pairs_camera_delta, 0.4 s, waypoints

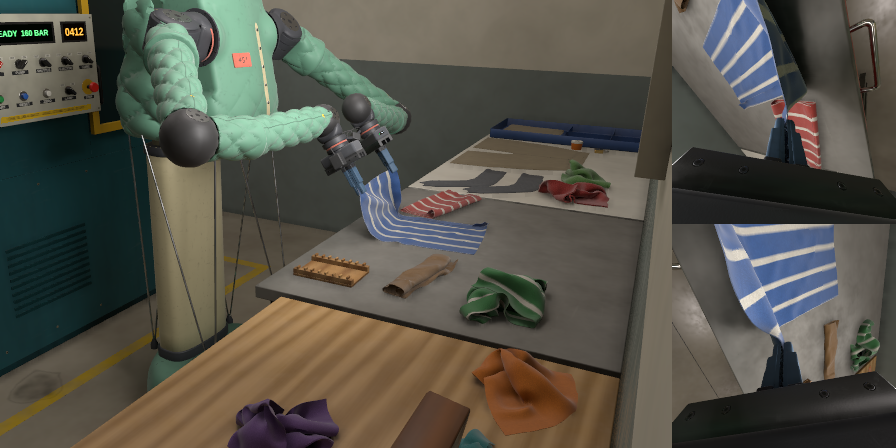R 65 -91 1711, 48 88 4, 76 -39 -52, 2. L 167 -164 1904, 51 86 6, -32 13 94, 2. Base. Camera 1393, 2 -95 -32

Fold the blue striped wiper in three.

R: position x=+6 y=-21 z=-15 rotation rx=+2.9 ry=-1.3 rz=+6.0 grip=-2 | L: position x=+8 y=-21 z=-14 rotation rx=-2.6 ry=-15.3 rz=+3.7 grip=-1 | base forward=+0 left=+0 turn_left=+0.0
